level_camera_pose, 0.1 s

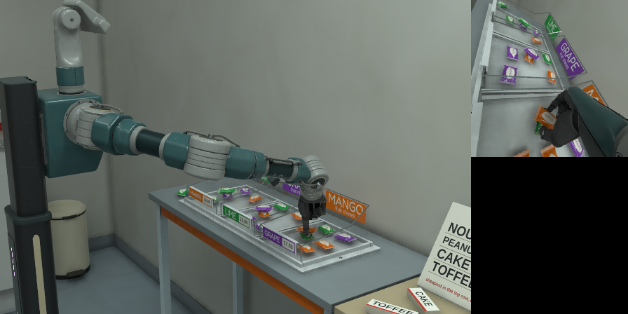R 192 678 1718, 0 100 1, 13 -1 99, 19, tips 15 23 124, 15 71 126, 7 43 71, -10 41 63, -21 40 57. Base. Camera 713, 0 26 97, 100 1 0
R548669679500600501513499599019t500500500i500500500m500500500r500500500l500500500 B500500500

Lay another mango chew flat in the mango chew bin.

R546666679500600501524499597016t500502500i500497499
